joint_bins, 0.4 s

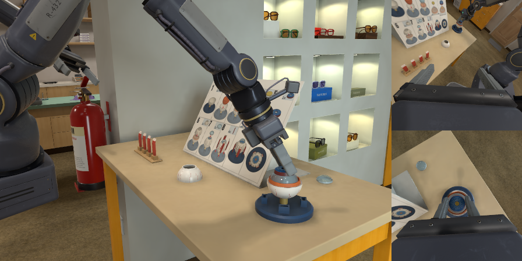R joints 45 30 0 91 137 -19 35, 443 -616 882, 33 -36 -87, -73 -68 0, 40. L joints -9 12 -3 118 46 55 90, 370 30 1071, 1 -82 -57, -92 -23 31, 110. Torso joints 513. Base. Camera -157 -869 1103, 75 63 -22, 63 -77 -3

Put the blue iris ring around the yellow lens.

128 128 128 128 128 128 128 123 128 128 128 128 128 128 128 255 128 128 128 128
